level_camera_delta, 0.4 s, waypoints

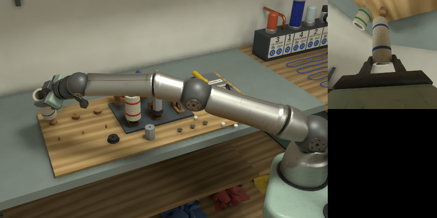R -439 643 1101, -75 46 47, -23 49 -84, 55. Base. Camera 825, -1 54 84, 100 1 0

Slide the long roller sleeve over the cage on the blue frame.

R474539507546475501495 B500500500
